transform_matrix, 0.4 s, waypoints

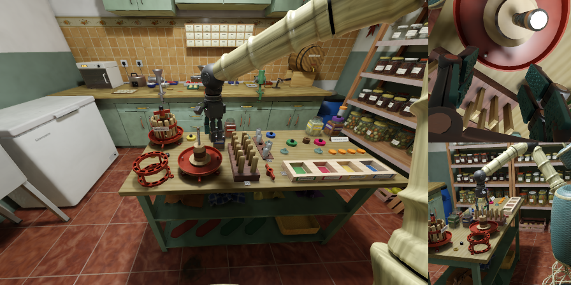R 680 -96 177, 0 0 -100, 97 22 0, 62. Base. Head -9 33. Camera 138 -15 488, 83 -13 -54, -16 -99 0
matrix: -0.225 0.974 0.002 0.680 0.974 0.225 0.002 -0.096 0.002 0.002 -1.000 0.177; gripper: 0.062
base: 0.000 0.000 0.000
head: -0.157 0.576

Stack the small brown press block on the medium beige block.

matrix: -0.225 0.974 0.000 0.706 0.974 0.225 -0.003 -0.240 -0.002 -0.001 -1.000 0.163
